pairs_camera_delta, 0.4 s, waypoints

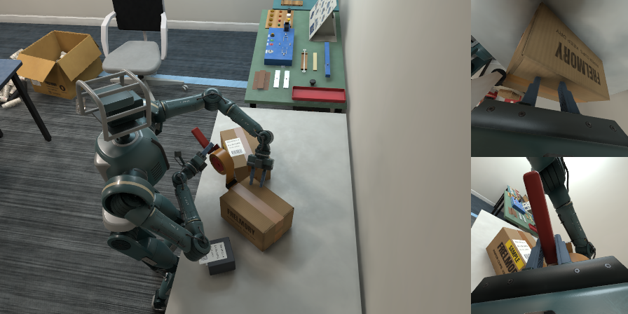R -114 -46 1697, 57 -69 45, 36 -29 -89, 22. L 92 117 1706, -19 97 15, 94 22 -25, 36. Base. Camera 1496, -4 -68 -73

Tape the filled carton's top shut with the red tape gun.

R: position x=-8 y=+6 z=+20 rotation rx=-0.9 ry=+1.1 rz=-0.7 grip=-22 | L: position x=-4 y=+12 z=+6 rotation rx=+0.5 ry=+0.1 rz=+0.1 grip=+1 | base forward=+0 left=+0 turn_left=+0.0
